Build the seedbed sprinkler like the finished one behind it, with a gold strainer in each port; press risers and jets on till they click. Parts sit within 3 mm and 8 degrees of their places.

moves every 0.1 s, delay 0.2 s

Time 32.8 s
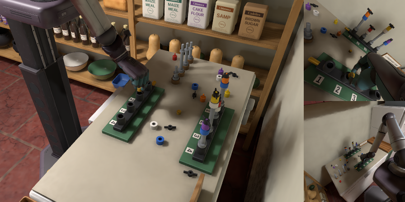C542 R490659449503600499590497456005t515532624i516559625m506545563r490542556l478542551e442532421

R499501500
R500504500t502510498i501492498r500501499
R500507500
R500508500
R499507500
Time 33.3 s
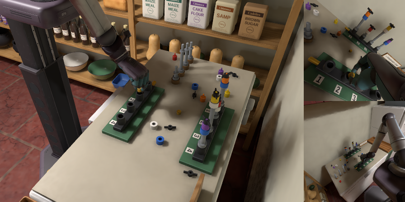C542 R490661449503600499590497456005t515533624i516560626m506545563r490543556l478542551e443533421

R499505501
R499503501t501504499i501495499
Rt500499500i500499500
Rt500498500i500502500
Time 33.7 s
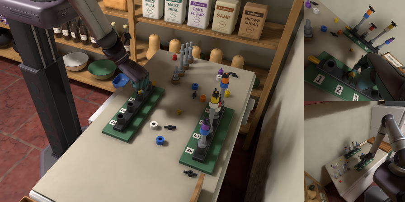C542 R490663449503600499590497456005t516532624i516560626m506545563r490543556l478542551e443535420

Rt500496500i499504500
R499500500t500495500i499507500m500500502r500499502l500499501
Ri499506500m500501504r500498506l500500503
Rt500498500i500503499m500500505r500498506l500499503
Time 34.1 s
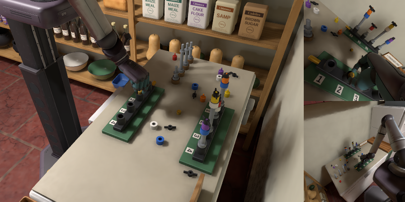C542 R490663449503600499590497456012t515528624i515565626m506545564r490542557l478541552e443535420

Rm500497506r500497504l501497504
Rm500498506r500500504l501498505
hold
R501495500m500501503r500501503
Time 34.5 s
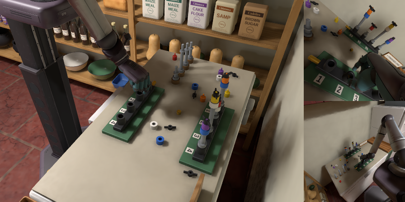C542 R490663448503600499590497456013t515526624i516567625m507543571r490540563l479539557e443535420

R504486499m500500502r500500502l500500502
R514480496m500500502
R530479491
R545485486e517481518
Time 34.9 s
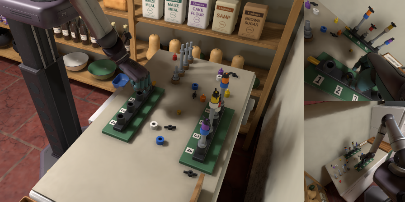C542 R491660448503600499590497456014t515526624i516567625m507543573r490540566l479539559e443532422

R555492483e522490518
R558501482e526501516
R558508481e530510515
R555517482e532521513
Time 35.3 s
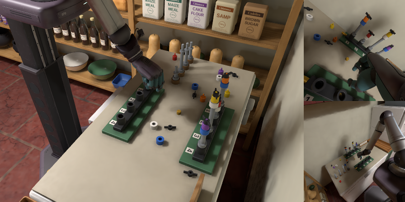C542 R508657443503600499590497456014t515526624i516567625m507543574r490540566l478539560e450527427

R550527484e531529510
R539534488e527538506
R525537492e520541501
R512531496e512534498
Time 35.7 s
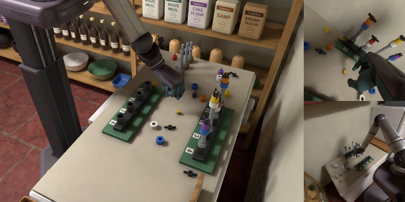C542 R526666437502600499590498456014t515526624i516567625m507543574r490540566l478539560e460535431

Re505521497
R500508499
hold
hold
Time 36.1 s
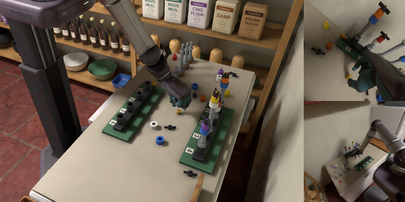C542 R528672436503600499590497456014t515526624i516567625m507543574r490540566l478539560e463543430

hold
R499505500
R499510500
R499514500
R499514500t500505500i500497500
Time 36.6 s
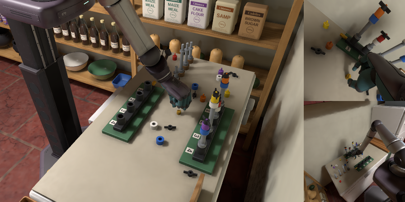C542 R528674436503600499590497456014t515526624i516567625m507543574r490540566l478539560e463545430

R499511500
R499507500i500497500
Rt500504500i500496500
Rt500504500
